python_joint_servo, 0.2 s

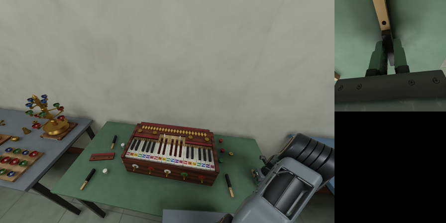R joints 49 50 100 0 30 -45, 361 -351 29, 0 0 -100, -7 -100 0, 15. Torso joints 472. Base. Camera 26 170 792, 78 4 -62, 5 -100 0
arm.servo_j([0.861, 0.870, 1.749, -0.007, 0.521, -0.785])
arm.gripper.move(0.015)
torso.move(0.472)
base.move(0.000, 0.000, 0.000)

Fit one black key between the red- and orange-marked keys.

arm.gripper.move(0.000)
